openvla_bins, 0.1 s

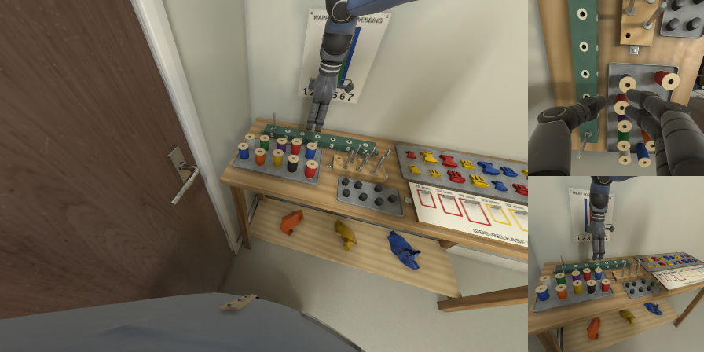R 191 -198 682, -1 63 78, -30 74 -60, 30, tips 0 -27 176, 15 25 178, -15 26 178. Base. Camera 541, 0 -65 -76

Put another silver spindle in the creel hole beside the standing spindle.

141 137 121 127 128 128 50 128 128 128 128 128 128 128 128 128 128 128 128
